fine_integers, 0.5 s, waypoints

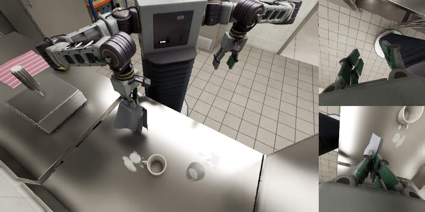R 492 -285 244, 0 0 -100, 72 -69 0, 4. L 370 188 250, 1 0 -100, -18 -98 0, 62. Camera 847 -264 705, -55 15 -82, 24 97 2
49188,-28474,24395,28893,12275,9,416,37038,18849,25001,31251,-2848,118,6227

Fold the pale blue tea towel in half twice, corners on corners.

49200,-28473,24393,28908,12266,2,0,37025,18851,25004,31249,-2846,125,6227
